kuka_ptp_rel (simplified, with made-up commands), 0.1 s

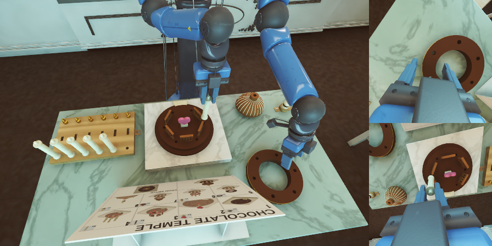R joints -37 17 96 -4 -106 26, 470 58 192, 13 2 -99, 17 -99 0, 24. L joints 13 22 59 -10 -64 30, 604 371 39, 26 22 -94, 64 -77 0, 66. Torso joints 832. Base. Camera 846 -6 635, -53 -2 -85, -4 100 1

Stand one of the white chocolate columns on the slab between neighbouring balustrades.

R: PTP_REL {A1 0.01, A2 -0.19, A3 -0.58, A4 0.03, A5 0.78, A6 0.05}
R: GRIP(19.1)
